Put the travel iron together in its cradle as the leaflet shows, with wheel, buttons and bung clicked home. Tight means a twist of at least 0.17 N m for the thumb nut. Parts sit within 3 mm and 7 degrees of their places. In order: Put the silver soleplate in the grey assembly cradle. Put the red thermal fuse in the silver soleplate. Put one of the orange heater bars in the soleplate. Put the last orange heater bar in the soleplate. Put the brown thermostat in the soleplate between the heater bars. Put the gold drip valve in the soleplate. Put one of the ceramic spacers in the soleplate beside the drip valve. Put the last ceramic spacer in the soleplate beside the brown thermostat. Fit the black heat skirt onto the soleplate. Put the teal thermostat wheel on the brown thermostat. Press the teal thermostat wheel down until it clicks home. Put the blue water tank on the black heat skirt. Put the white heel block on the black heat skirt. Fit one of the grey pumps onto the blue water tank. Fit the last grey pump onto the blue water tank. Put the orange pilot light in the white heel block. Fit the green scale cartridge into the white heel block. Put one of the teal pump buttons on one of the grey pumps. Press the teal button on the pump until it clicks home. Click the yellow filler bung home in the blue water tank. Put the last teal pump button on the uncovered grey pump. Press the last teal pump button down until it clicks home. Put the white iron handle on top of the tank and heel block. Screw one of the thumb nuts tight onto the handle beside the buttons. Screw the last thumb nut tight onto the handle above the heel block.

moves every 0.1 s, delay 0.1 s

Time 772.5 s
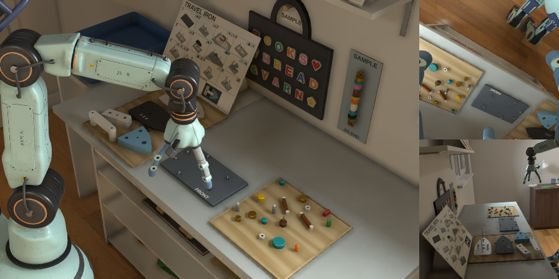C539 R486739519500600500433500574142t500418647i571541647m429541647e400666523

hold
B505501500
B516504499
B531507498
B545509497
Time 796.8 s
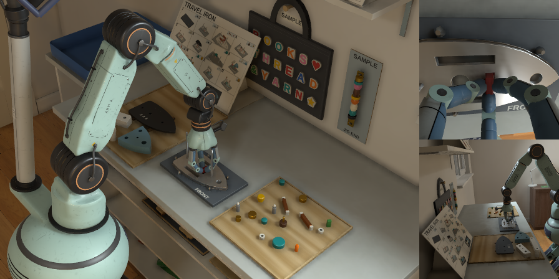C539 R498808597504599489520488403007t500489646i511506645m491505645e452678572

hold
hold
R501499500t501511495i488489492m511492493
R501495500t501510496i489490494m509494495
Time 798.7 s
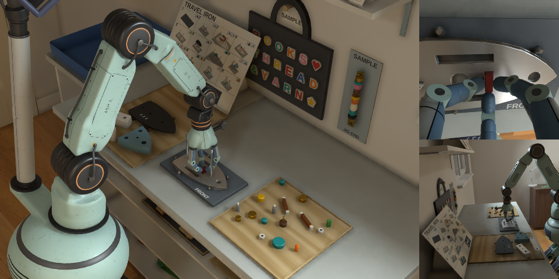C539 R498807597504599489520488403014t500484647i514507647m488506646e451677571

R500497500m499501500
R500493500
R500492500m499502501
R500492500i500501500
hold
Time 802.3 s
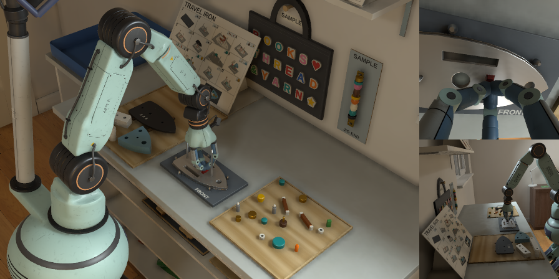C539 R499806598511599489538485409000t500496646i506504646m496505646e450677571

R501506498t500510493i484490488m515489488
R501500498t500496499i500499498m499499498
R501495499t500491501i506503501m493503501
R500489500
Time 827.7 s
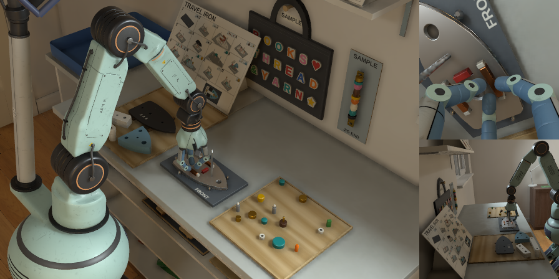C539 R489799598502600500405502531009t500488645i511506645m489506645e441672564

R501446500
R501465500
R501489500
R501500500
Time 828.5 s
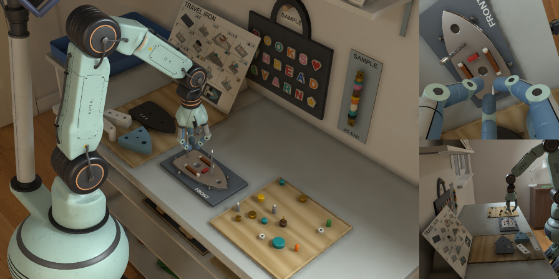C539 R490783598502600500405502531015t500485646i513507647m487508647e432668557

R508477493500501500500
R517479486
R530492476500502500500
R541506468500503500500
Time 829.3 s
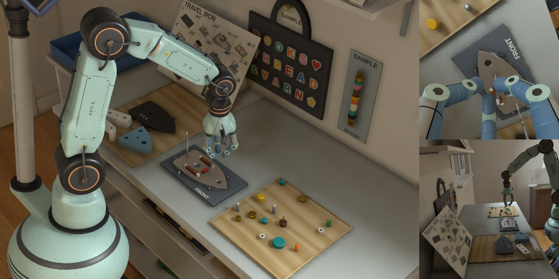C539 R514781578501600501407501537015t500485646i513507647m487508647e446672558

R549521460500504499500
R549521460500504499500
R549521460499505499500
R549522460499505500500
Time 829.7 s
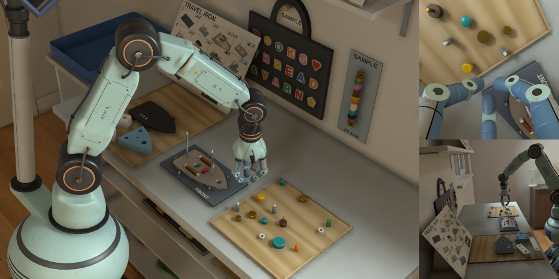C539 R538791558500600501410500544015t500485646i513507647m487508647e465681555

R545521464499504500500
R539521468500503499500
R526517479
R514511489499501499500
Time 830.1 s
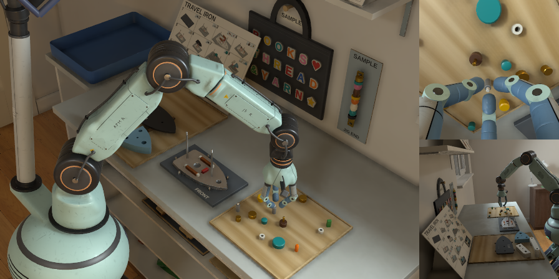C539 R553799545500600501412499548015t500485646i513507647m487508647e480691550

R506505496
hold
R500501500
hold
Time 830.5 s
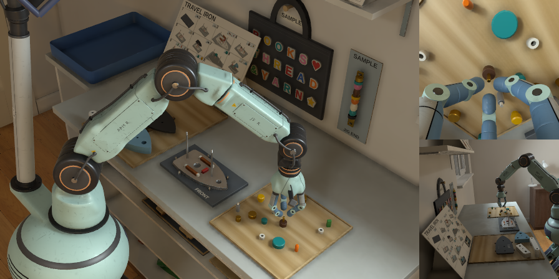C539 R555801543501600500413500549015t500485646i513507647m487508647e481693549

R500501500
R500507500
R501514500
R501517501
R500516501
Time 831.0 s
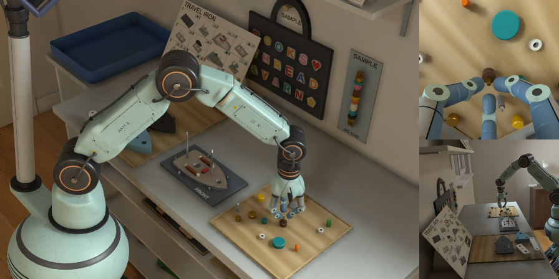C539 R556806543501600500413500548015t500485646i513507647m487508647e483695549

R500510500
R500503500
hold
hold
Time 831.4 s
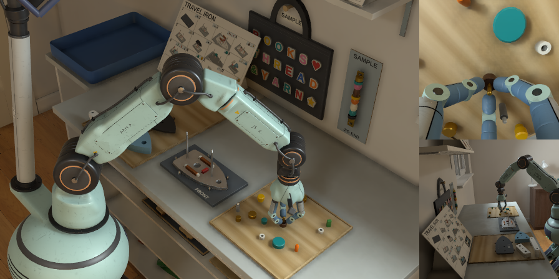C539 R556808543501600500413501549015t500485646i513507647m487508647e484696549

Rt500505500i496498500m505497500
hold
Rt500505500i495497500m505497500
Rt500505500i495497500m505497500
Rt500505500i495497500m505497500
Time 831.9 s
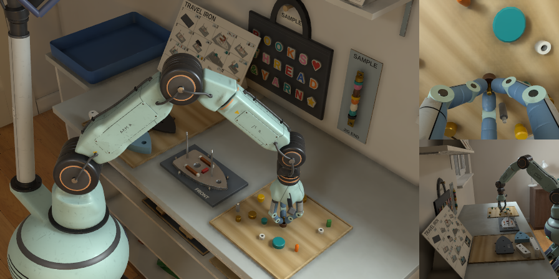C539 R556808543501600500413501549005t500490647i509505647m491505647e484696549

Rt500501499i497498498m503498498
Rt500505496i492495494m508495494
Rt500509494i487493491m513493491
Rt500511494i486493491m514493491
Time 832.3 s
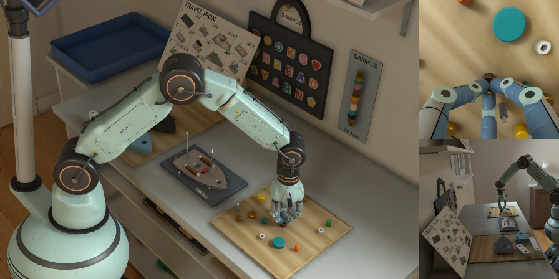C539 R556808543501600500413501549001t500491646i508504646m493504647e484696549

Rt500510495
hold
hold
R498492502i487492491
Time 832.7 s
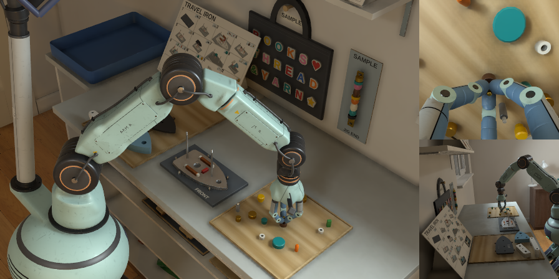C539 R556808543501600500413501549001t500491646i507504646m493504646e484696549

R494482506
R484474516
R473471526
R463470535501500501500
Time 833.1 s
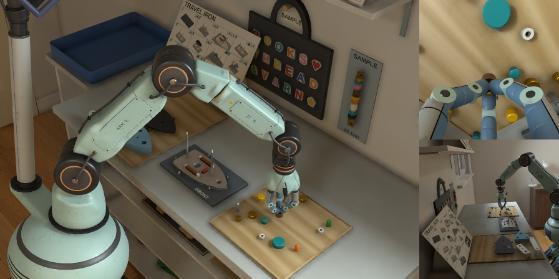C539 R547797552501600500413501548001t500491646i507504646m493504646e476688552

R457473541
R455475543
R454475544
R455475543
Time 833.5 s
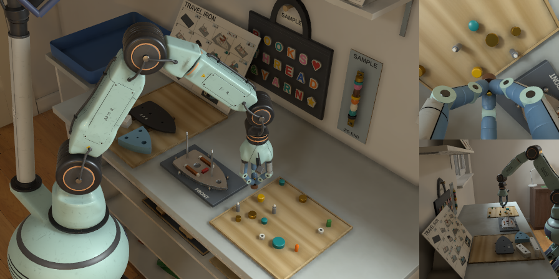C539 R530787568501600501413500548001t500491646i507504646m493504646e458677558

R455475544501499502500
R454475544
R454475545
R454476544
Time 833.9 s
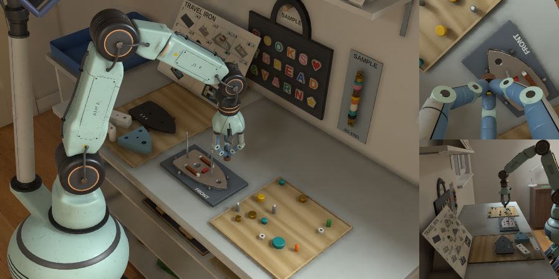C539 R510776587500600501412500548001t500491646i507504646m493504646e441670559

R456479543
R463493536
R472511527501500502500
R485535516
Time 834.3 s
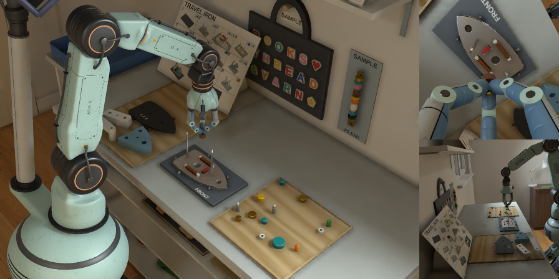C539 R494773603499600501412499548001t500491646i507504646m493504646e433668558

R494553507
R498559502
R499553500
R500536499
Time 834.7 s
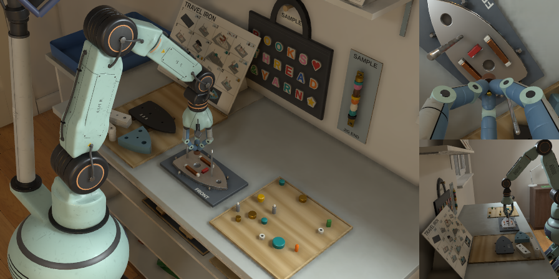C539 R493799605498600501412497548001t500491646i507504646m493504646e444673567

R500521499
R499509499
R499503500
hold
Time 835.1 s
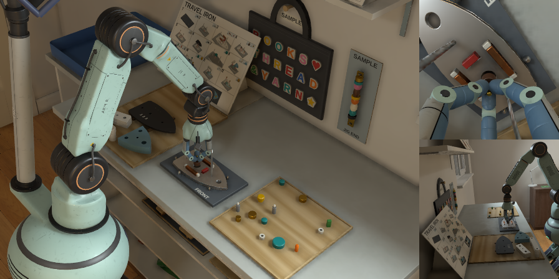C539 R493803605498600502412498548001t500491646i507504646m493504646e448675569

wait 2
R501501500500500499500
R501503500
R500504500500500499500
R500504500
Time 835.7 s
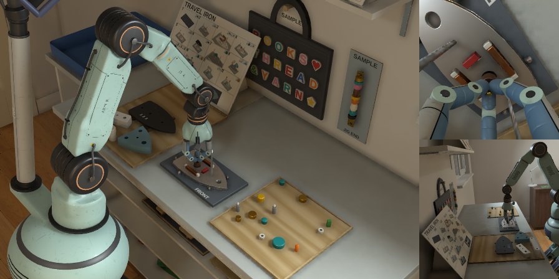C539 R493803605499600502412498548001t500491646i507504646m493504646e448675569

R500504500
R500503500i487493492
R500503500
R500503500
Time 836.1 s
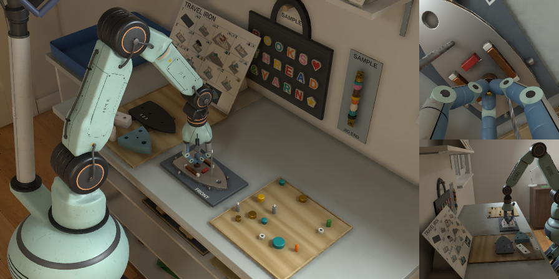C539 R493805605500600502412499548001t500491646i507504646m493504646e449676570

hold
hold
hold
Rt500505498i494496497m507496496
Rt500501500i499500500m501500500
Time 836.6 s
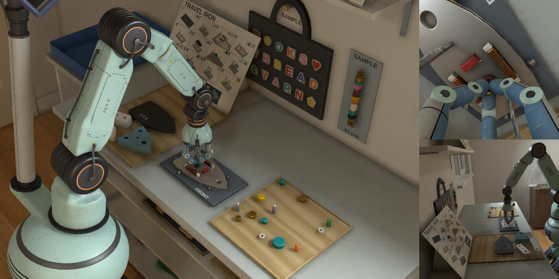C539 R493806605500600502412499548001t500491646i507504646m493504646e449676570

Rt500498500i502501500m498501500
Rt500498500m498501500
Rt500498499i501501499
hold
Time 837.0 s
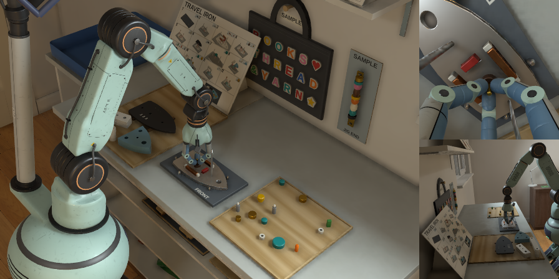C539 R493806605500600502412499548006t500489646i510505647m491505647e449676570

Rt500500499
Rt500500501i501500501m498501500
Rt500499501
Ri501500500
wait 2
R500491500t500492500i507504500m493504500
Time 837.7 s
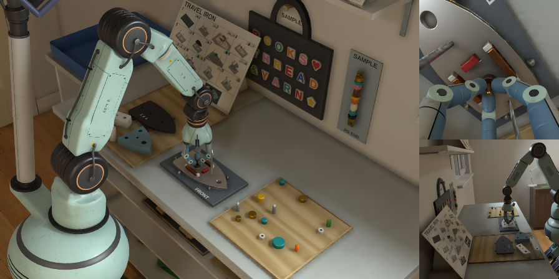C539 R493806605500600502412499548009t500488646i511506646m489506647e449676570

R500479500
R500463500
R501451500
R502445498
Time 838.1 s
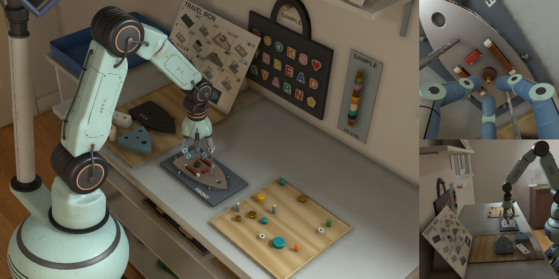C539 R493791605500600502412499548024t500480646i517510646m482510647e441671564

R504447495500502501500
R510464483500507501500
R517484470500511501500
R523504458501515501500
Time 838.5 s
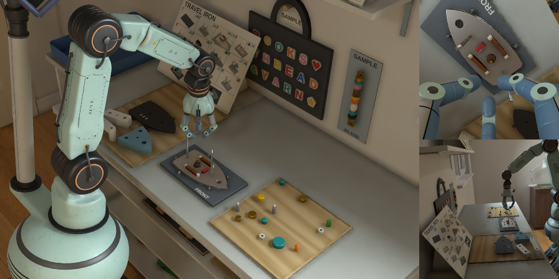C539 R496775599500600503416498554025t500480646i517510646m482510647e433668557

R527516451501518501500
R529521446501519501500
R529522447500519501500
R529522446500519502500
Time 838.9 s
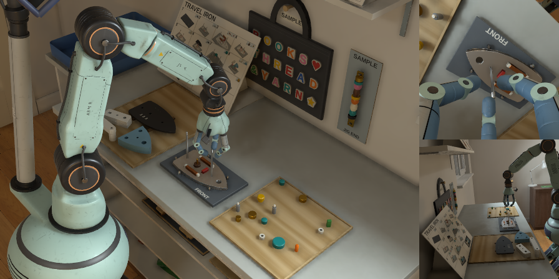C539 R507781578498600505432495574025t500480646i517510646m482510647e441670556

R530523447500519502500
R528525449500518501500
R525528454500517501500
R518532467500512500500
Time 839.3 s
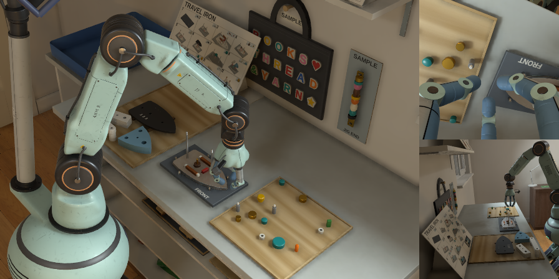C539 R519791556497600507455492589025t500480646i517510646m482510647e456675553

R511535480500507500500
R505528491499503500500
R501518498
R499509500
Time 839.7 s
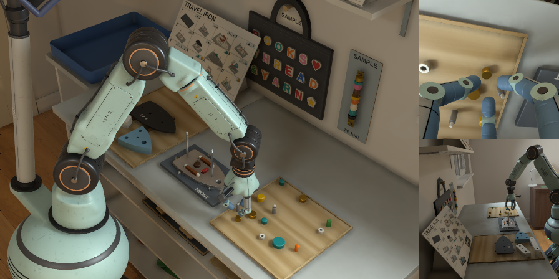C539 R524804548497600508464491593025t500480646i517510646m482510647e465680551

hold
R500500500
hold
R500501501
R500505500
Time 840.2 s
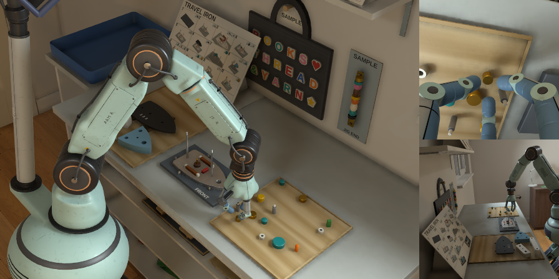C539 R523805548497600507464492593025t500480646i517510646m482510647e466680551

R500511500
R501513500
R501513500500500499500
R500508500
